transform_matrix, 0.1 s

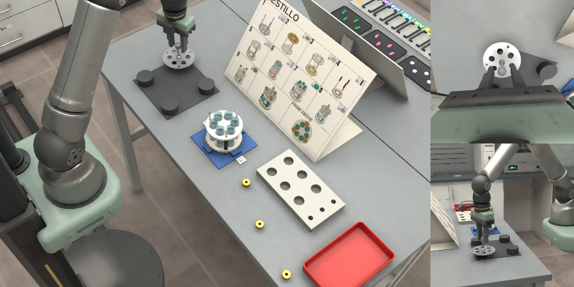R 519 231 934, 0 0 -100, 36 -93 0, 36. Base. Camera -67 -767 2004, 35 47 -81, 81 -59 0
matrix: 0.932 0.362 0.003 0.519 0.362 -0.932 -0.002 0.231 0.002 0.003 -1.000 0.934; gripper: 0.036
base: 0.000 0.000 0.000

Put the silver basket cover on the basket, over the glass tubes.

matrix: 0.935 0.353 -0.004 0.520 0.353 -0.935 0.003 0.231 -0.003 -0.004 -1.000 0.934; gripper: 0.008
